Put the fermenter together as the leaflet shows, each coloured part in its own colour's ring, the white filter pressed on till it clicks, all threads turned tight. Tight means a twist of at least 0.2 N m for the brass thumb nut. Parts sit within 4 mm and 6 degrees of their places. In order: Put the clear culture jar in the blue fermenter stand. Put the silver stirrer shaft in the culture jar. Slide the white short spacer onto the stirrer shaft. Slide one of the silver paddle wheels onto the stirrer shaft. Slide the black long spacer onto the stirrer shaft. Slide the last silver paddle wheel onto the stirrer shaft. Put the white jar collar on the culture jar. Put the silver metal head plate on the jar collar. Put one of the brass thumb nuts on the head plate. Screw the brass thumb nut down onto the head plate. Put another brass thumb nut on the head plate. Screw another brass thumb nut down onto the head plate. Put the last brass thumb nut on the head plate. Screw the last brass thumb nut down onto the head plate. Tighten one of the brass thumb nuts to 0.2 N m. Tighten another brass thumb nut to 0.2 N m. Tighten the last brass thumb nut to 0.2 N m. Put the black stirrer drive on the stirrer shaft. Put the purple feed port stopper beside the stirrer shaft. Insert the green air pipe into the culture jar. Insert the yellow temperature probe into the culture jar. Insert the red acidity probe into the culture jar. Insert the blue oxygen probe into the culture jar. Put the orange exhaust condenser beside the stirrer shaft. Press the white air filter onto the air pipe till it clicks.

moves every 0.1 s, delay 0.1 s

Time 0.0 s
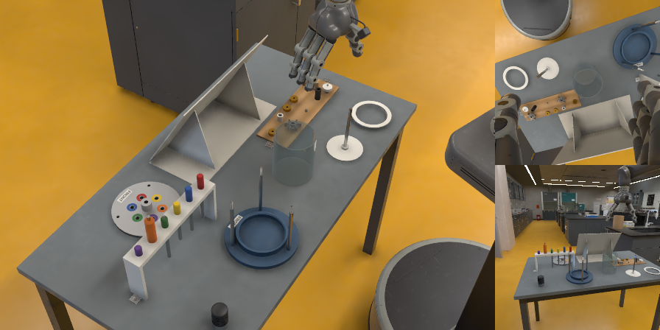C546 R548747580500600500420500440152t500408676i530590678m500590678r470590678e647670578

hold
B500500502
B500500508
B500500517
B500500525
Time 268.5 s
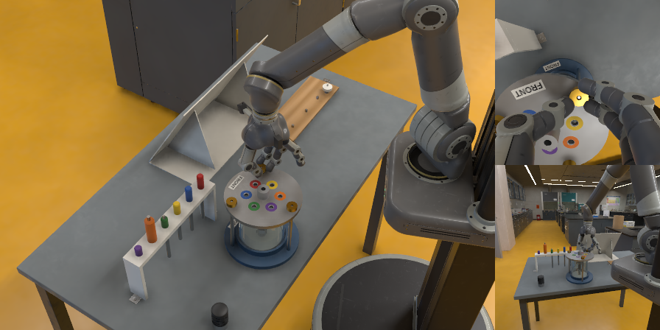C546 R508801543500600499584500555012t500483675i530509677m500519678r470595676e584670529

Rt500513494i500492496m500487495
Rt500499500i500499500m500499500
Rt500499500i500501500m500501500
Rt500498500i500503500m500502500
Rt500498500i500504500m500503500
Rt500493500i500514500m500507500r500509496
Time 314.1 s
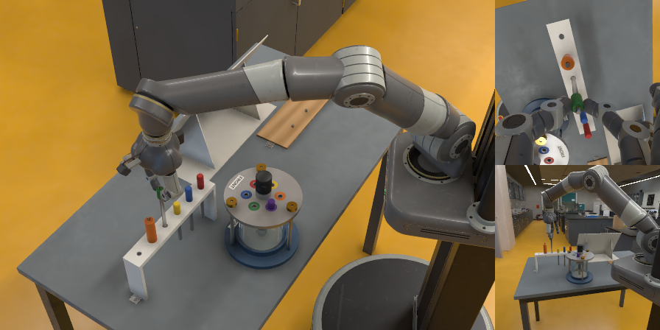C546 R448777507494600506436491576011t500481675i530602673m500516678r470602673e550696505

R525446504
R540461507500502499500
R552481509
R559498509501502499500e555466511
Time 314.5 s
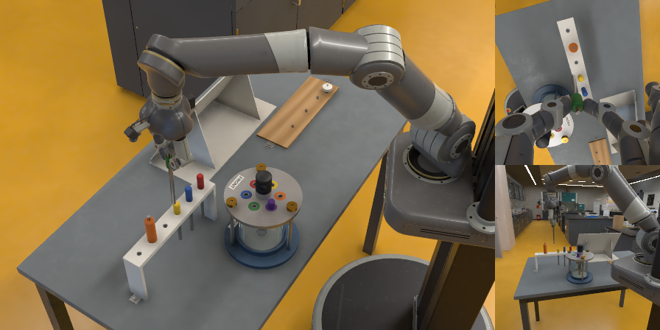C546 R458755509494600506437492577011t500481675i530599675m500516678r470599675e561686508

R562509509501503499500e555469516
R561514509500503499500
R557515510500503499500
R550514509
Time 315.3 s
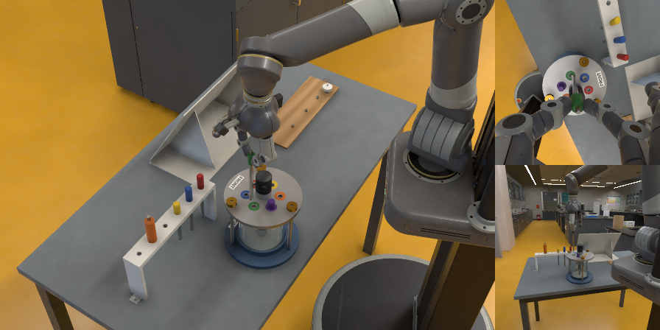C546 R501762516495600507443492581011t500481675i530599675m500516678r470599675e599667530

hold
hold
R501505499
R502511498
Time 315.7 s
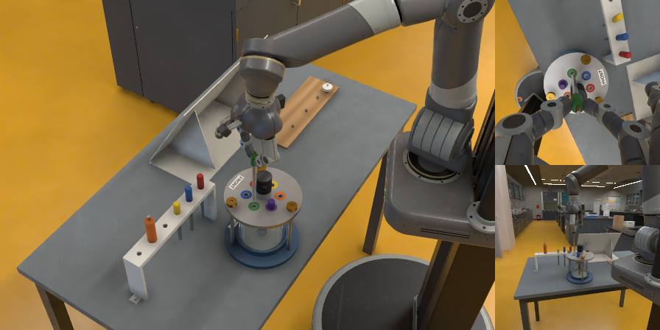C546 R502762516496600507443492581011t500481675i530599675m500516678r470599675e599667530

R501513498
R500512499
R501511500
R500510501
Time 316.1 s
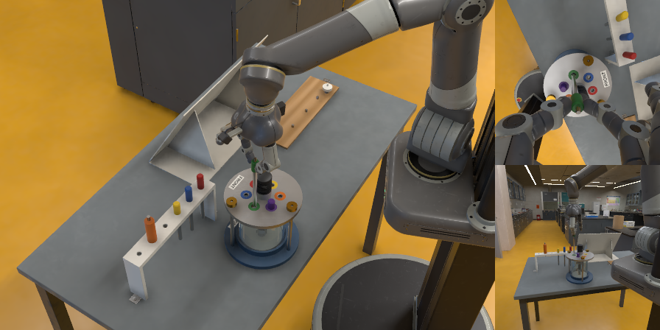C546 R503767515496600507442492581011t500481675i530599675m500516678r470599675e598667528

hold
R500501500
hold
hold
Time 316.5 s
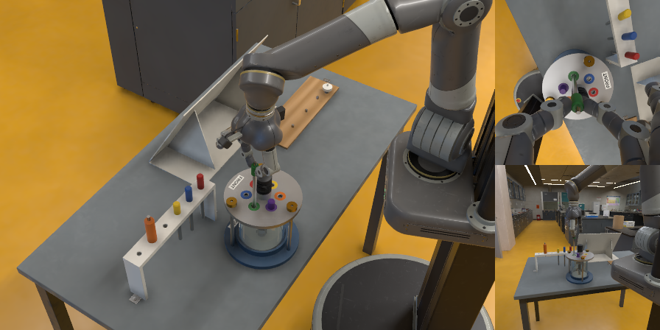C546 R503770515496600507443492581011t500481675i530599675m500516678r470599675e597667528

R500518500
R500537500
R500546500
R500545500
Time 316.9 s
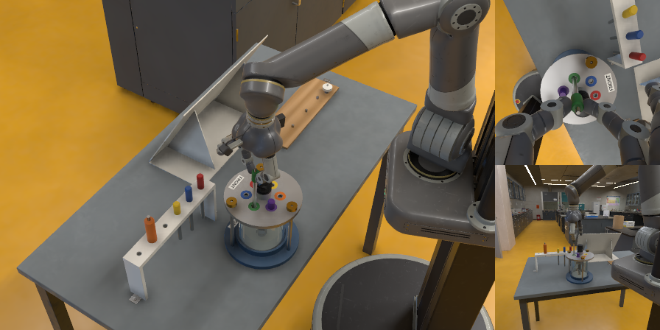C546 R503778515496600507442492581011t500481675i530599675m500516678r470599675e594668525

R500540501499500501500
R500534500e487507484
R501524500
R501515500
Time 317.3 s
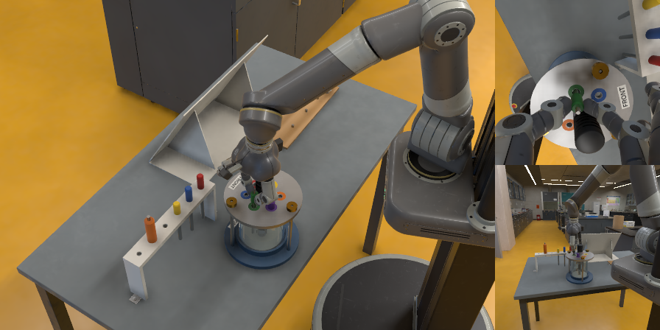C546 R502796515496600507443492581011t500481675i530599675m500516678r470599675e587671517

R501507501
hold
hold
hold
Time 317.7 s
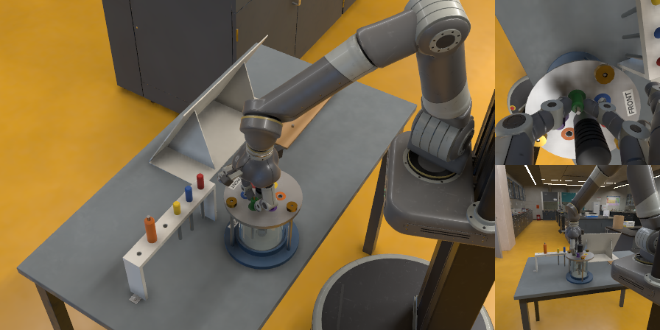C546 R503800516495600506443492581011t500481675i530599675m500516678r470599675e585672515

Rt500508497m500487495
Rt500503499m500495499
Rt500499500m500501500
Rt500498500m500502500
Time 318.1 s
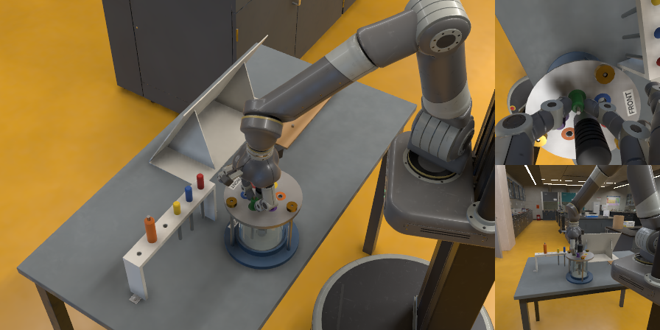C546 R503800516495600506443492581013t500481675i530599675m500517678r470599675e585672515

Rt500496500m500502500
Rt500495500m500503500
Rt500495500i500512492m500505500r500512492
Ri500515491r500519488
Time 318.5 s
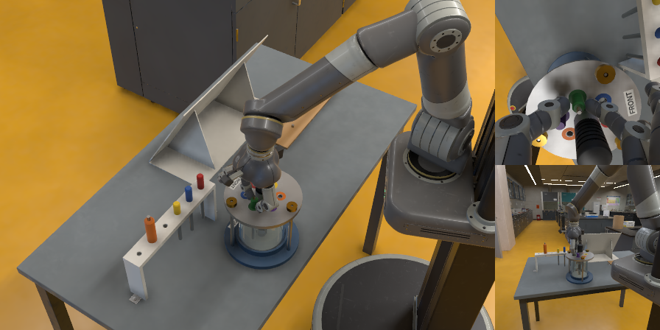C546 R503800515495600506443492581020t500477676i530599675m500521678r470600675e585672515

Ri500516489r500519487
Ri500514489r500513490
Ri500510491
Ri500508494r500505496
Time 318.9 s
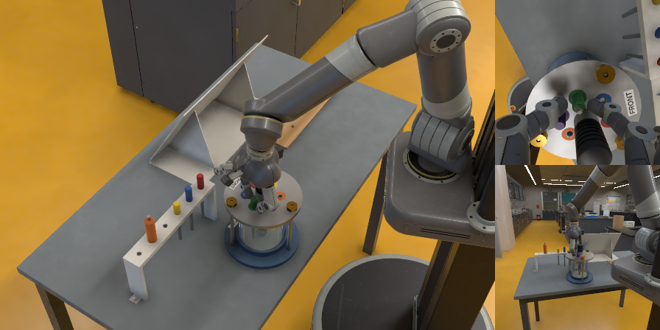C546 R503800516495600506443492581026t500474676i530619662m500524678r470618663e585672515

hold
Rr500505496
Rr500503497
R500498500t500498500m500501500
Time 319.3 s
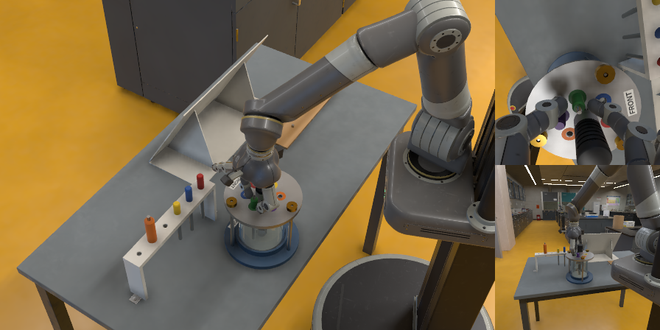C546 R503800516495600506443492581026t500474676i530625657m500524678r470623658e585672515

R499487500r500502498
R496475500m500501500r500504496
R484470501500498500500
R470472502500497500500
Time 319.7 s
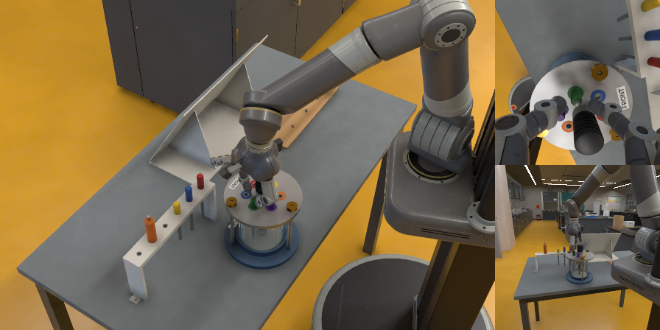C546 R501792515495600506442492581029t500473676i530624657m500525678r470622660e588671517

R456487502501496499500
R447502503501494499500
R444514503500494500500
R445519504499494501500
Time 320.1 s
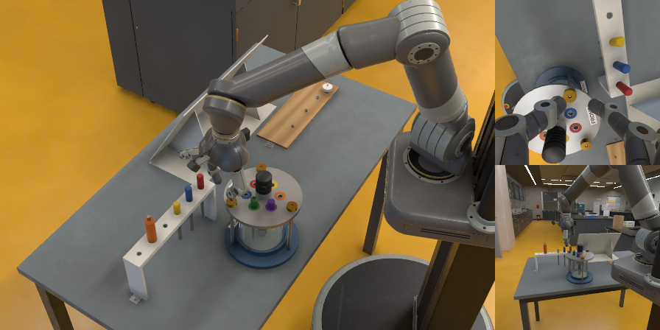C546 R481788516496600507436492577029t500472676i530625657m500525678r470622660e576676512

R450520504499495501500
R455518503500496501500
R464515502500496501500
R473512502499497502500
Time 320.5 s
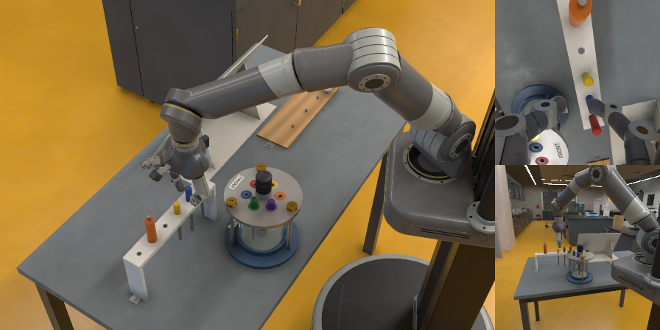C546 R460796518496600506431493572029t500472676i530625657m500525678r470622660e556689508

R485506501
R495502501500500501500
R500500500
hold
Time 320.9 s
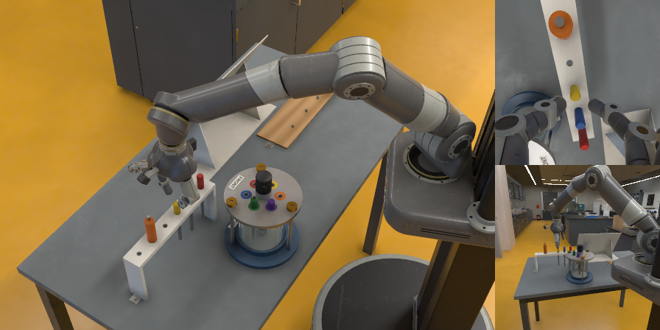C546 R454799518495600506429492570029t500472676i530625657m500525678r470622660e550694508

R501501500
R501507500
R501514500
R500518500e496506494
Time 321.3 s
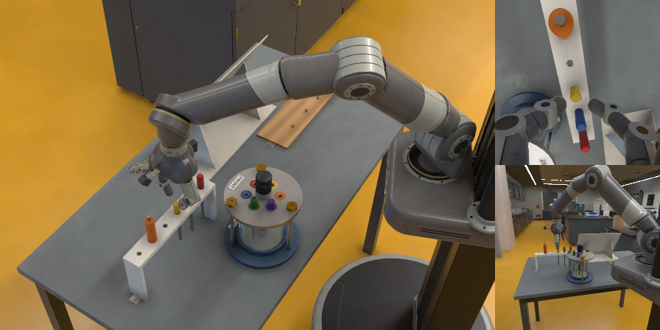C546 R455801518494600506429492570029t500472676i530625657m500525678r470622660e550694508

R500518500
R500511499
R500503501
hold
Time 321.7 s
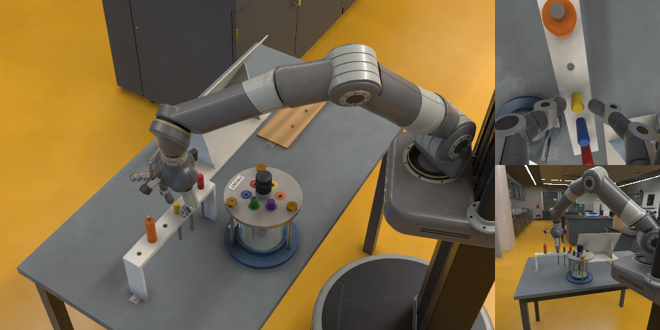C546 R454807518495600506429492570029t500472676i530625657m500525678r470622660e548697506

hold
Rt500504500m500495500r500503497
hold
Rt500504500m500495500
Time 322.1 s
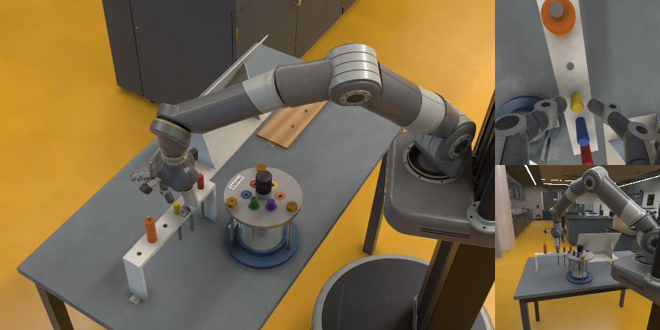C546 R454807518494600506429492570025t500474676i530625657m500523678r470622660e548697506

Rt500504500m500494500
Rt500504500m500495500
Rt500504501m500494500
Rt500504500m500498499
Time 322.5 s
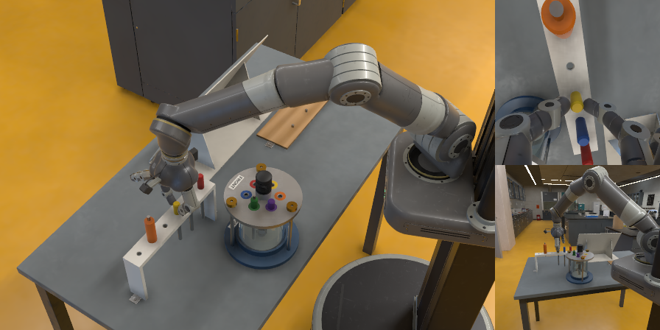C546 R454807518494600506429492570015t500478676i530625657m500517679r470621660e548697506

Rt500502499m500495498r500503497
Rt500506497i500496503m500488495r500500499
Rt500510496i500493506m500482493r500496503
R500499500t500510496i500493506m500483493r500494505
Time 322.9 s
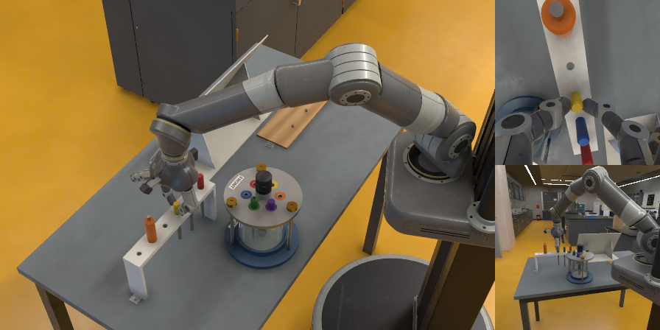C546 R454807518494600506429492570012t500479676i530622659m500516678r470618663e548697506

R500491500t500511496i500492506m500483493r500495504
R500480500i500492506m500483493r500496503
R500469500i500492506r500496502
R500461500i500492505r500497502
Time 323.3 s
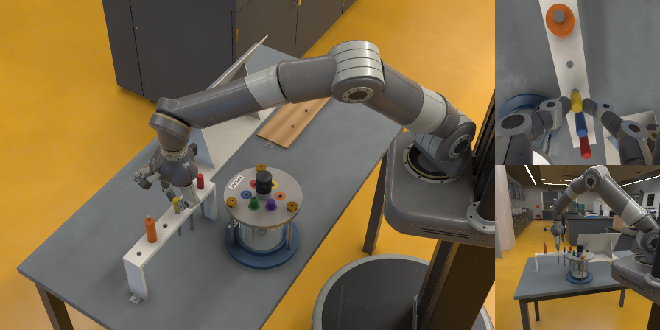C546 R455801518494600506430492571012t500480675i530613667m500515678r470611668e549695506

R500452500i500492505r500498501
R500444500r500495503
R501440500i500494503r500496503
R502440501500499500500r500496502
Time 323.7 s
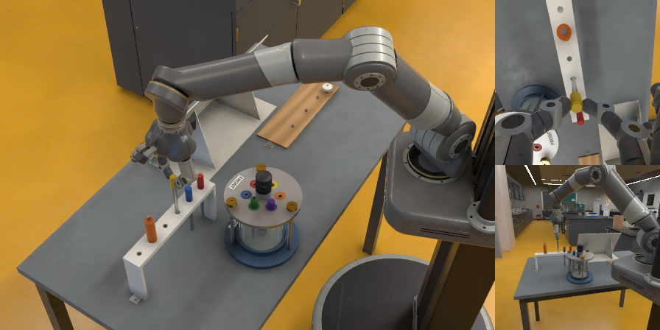C546 R455778518494600506430492570012t500480675i530604672m500515678r470606671e555690509

R508442503500498499500
R517444505500496499500i500496502r500501499
R529450508500493499500i500496502r500498501
R540456510500490499500i500496502r500496502
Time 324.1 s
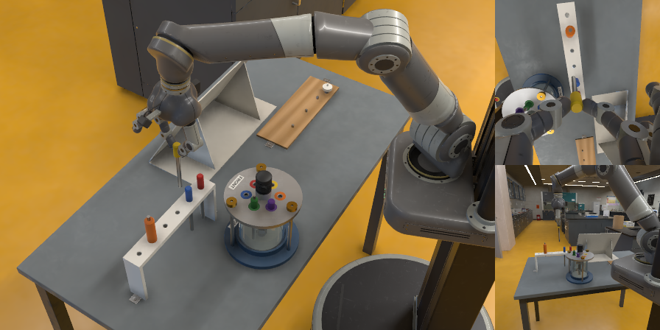C546 R460753519493600505426492567012t500480675i530599675m500515678r470604672e562683514

R548466512500488499500
R553474513501486499500
R556480514501486499500i500498500r500497501
R558486515500486499500
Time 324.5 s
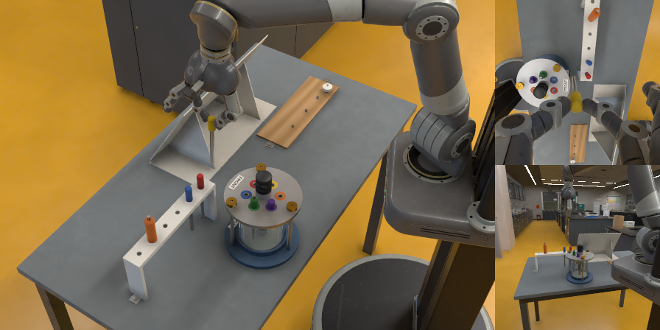C546 R481739525492600504415491552012t500480675i530596676m500515678r470600674e582671523

R558495515500485498500r500497501
R557505514501485498500r500497501
R549523512501488498500
R538539509500490498500e529502527
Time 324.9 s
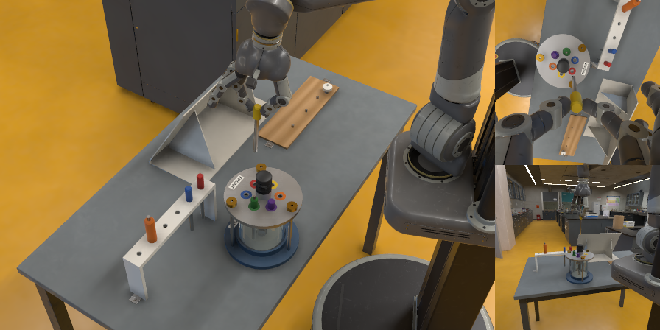C546 R506739531491600503406491532012t500480675i530594676m500515678r470595676e607666540

R521548505500494499500
R507548501
R502541500500500499500
R501531500
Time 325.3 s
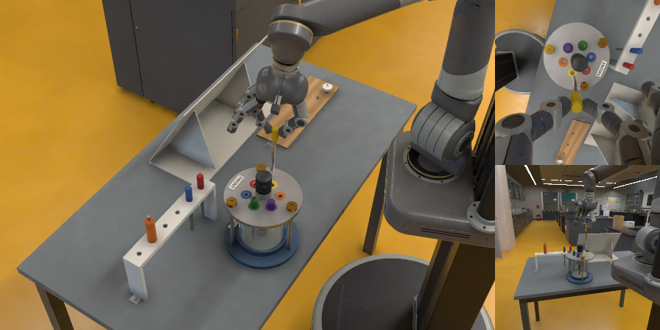C546 R514759533492600502404492525012t500480675i530594676m500515678r470595676e615666547

R501516501
hold
hold
hold
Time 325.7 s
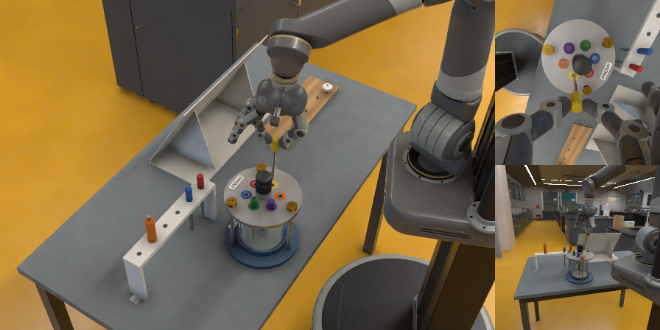C546 R514766533492600502404492525012t500480675i530594676m500515678r470595676e612666545

R499506500
R499511501
R499512501
R500511501
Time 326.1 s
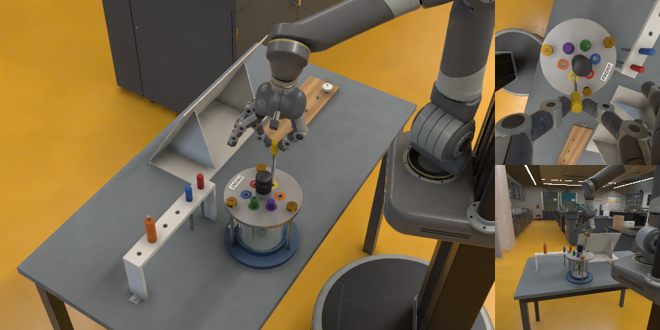C546 R514769533492600502404492525012t500480675i530594676m500515678r470595676e611666544

R500511500
R500510500
R500506500
hold
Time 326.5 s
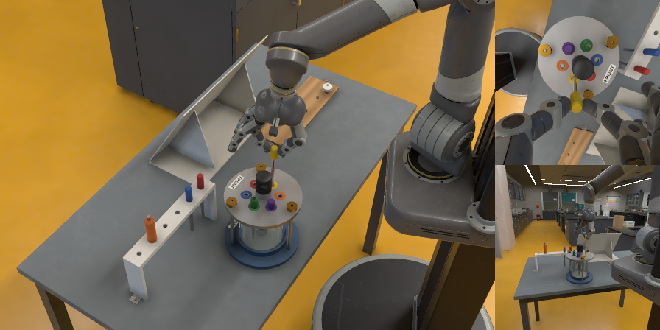C546 R514773533493600502404492525012t500480675i530594676m500515678r470595676e610666543

hold
hold
hold
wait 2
R500516500
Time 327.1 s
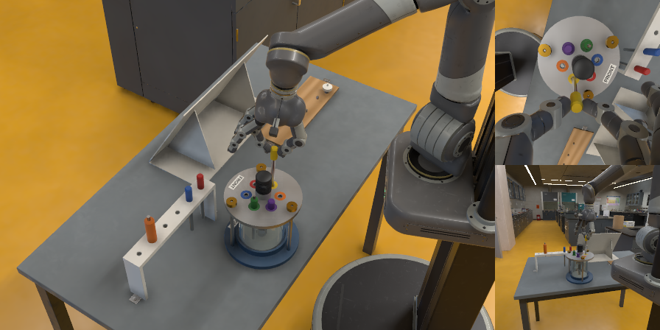C546 R514773533492600502404492525012t500480675i530594676m500515678r470595676e609666543

R499532500
R499539500
R500538500
R501533501
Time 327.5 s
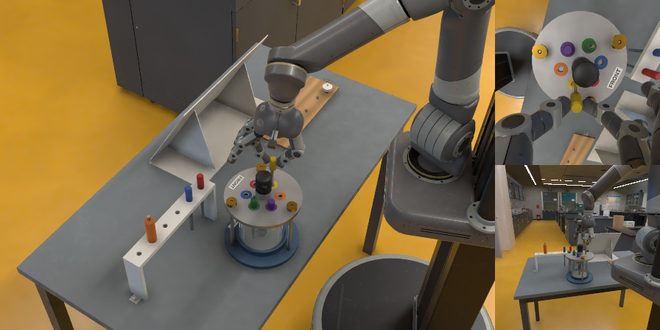C546 R513785533493600502404492525012t500480675i530594676m500515678r470595676e604666538

R500526500
R500518500
R500512500
R500506500
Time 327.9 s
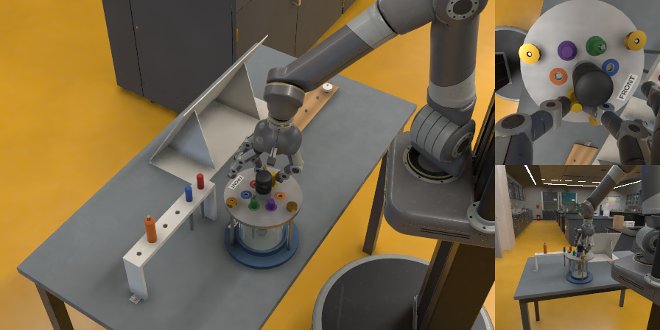C546 R513797533493600502404492526012t500480675i530594676m500515678r470595676e596667533

hold
hold
Rt500509497m500488496
R500500500t500503499m500496499
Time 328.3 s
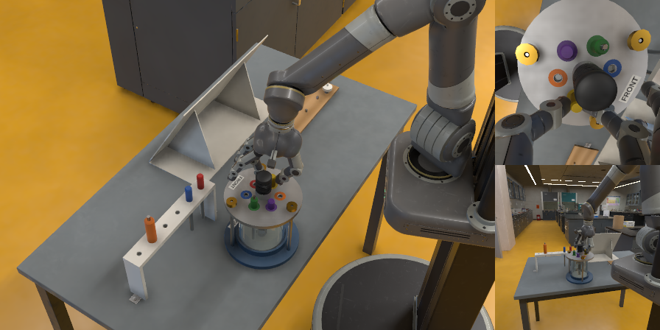C546 R513798533492600502404492526011t500480675i530594676m500515678r470595676e595667532

Rt500499500m500501500
Rt500498500m500502500
Rt500496500m500502499
Rt500495500m500503500
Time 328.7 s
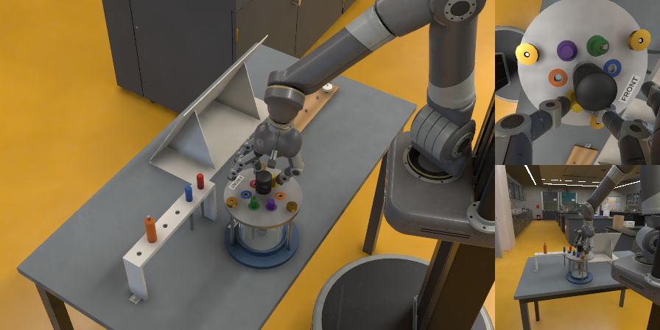C546 R513798533492600502404492526015t500479676i530594676m500517678r470595676e596667532

Rt500495500i500514493m500506500r500514493
Rt500498500i500520489r500520489
Rr500522486
Ri500514490r500515489
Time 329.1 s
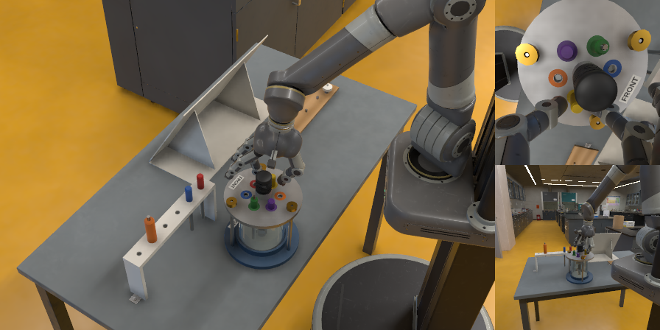C546 R513798533492600502404492526025t500474676i530606670m500522678r470606670e596667532

Ri500511492m500501500r500510492
Ri500509493r500506495
Ri500506495r500504497
hold
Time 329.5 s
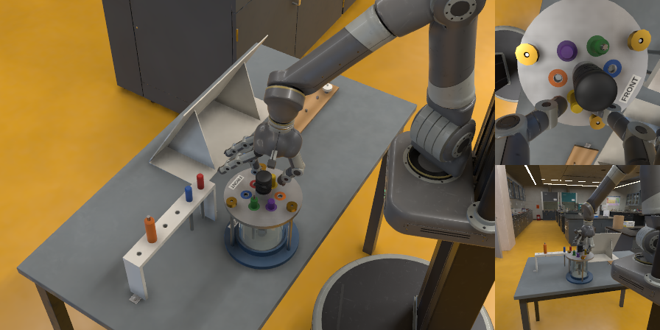C546 R513798533492600502404492526026t500474676i530621660m500524678r470622659e596667532

Rr500501499
R500498500t500498500m500502500
R500485500
R497471500m500501500r500503497
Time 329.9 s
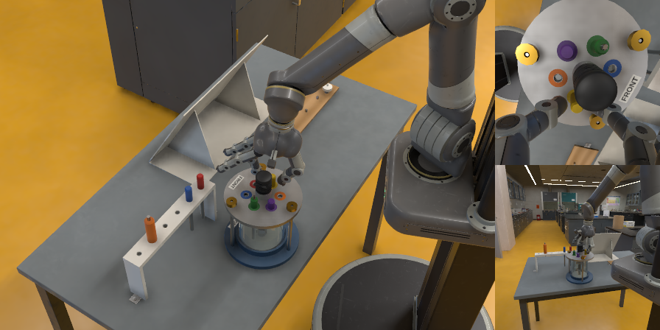C546 R513798533492600502404492526027t500474676i530624657m500524678r470623659e596667532

R488460502
R475457503
R457470505
R444488507e453511467
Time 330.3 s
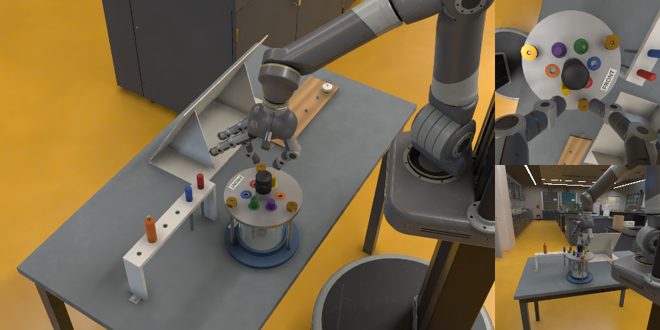C546 R508782534491600502404491526030t500472676i530624657m500526678r470622660e600666536

R438504507e442517464
R440514507
R447523508
R454529507
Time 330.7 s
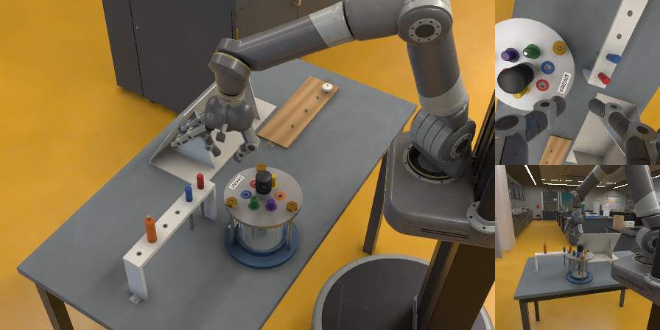C546 R482781537493600502404493525030t500472676i530624657m500526678r470622659e577673522

R469532504
R485530503
R495519502
hold
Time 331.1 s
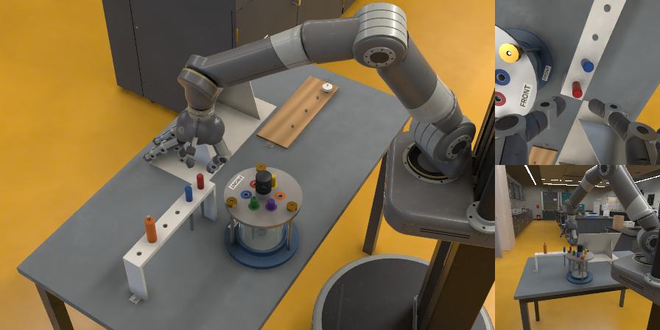C546 R468794538494600502404493525030t500472676i530625657m500526678r470622659e560683518

hold
hold
R501507500
R500515501
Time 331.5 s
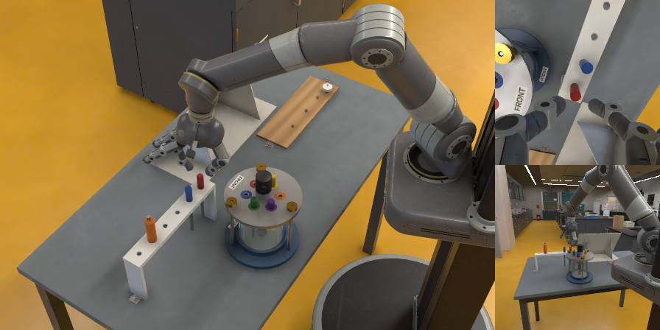C546 R468796539492600502404492525030t500472676i530625657m500526678r470622659e560683518

R500519501
R500518500
R500511500
hold
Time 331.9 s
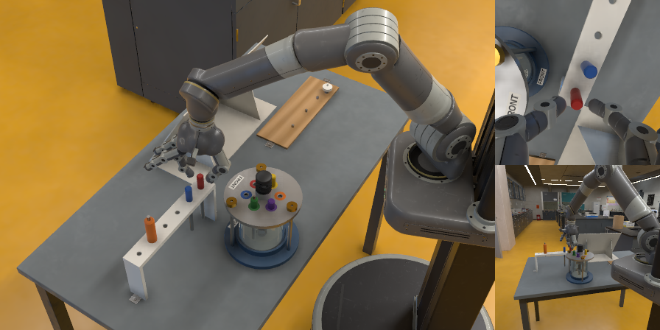C546 R468803539492600502404492525030t500472676i530625657m500526678r470622659e557685517

hold
R501500500
Rt500504500m500495500r500503497
Rt500505500
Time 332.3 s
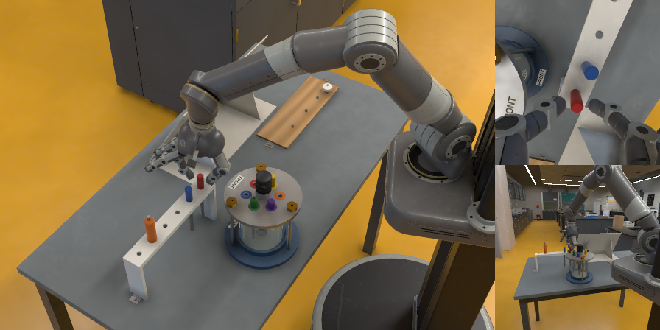C546 R468804539492600502404492526030t500472676i530625657m500526678r470622659e556686517

Rm500494500
Rt500505500m500494500r500503497
Rt500505500m500494500
Rt500505500m500494500
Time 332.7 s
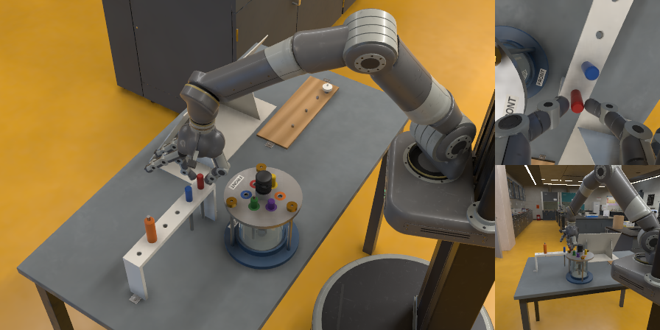C546 R468804539492600502404492526019t500477676i530625657m500519678r470621660e556686517

Rt500502500m500499499
Rt500503499i500498502m500493497r500503497
Rt500507497i500494505m500486494r500499501
Rt500511495i500493506m500481492r500495504
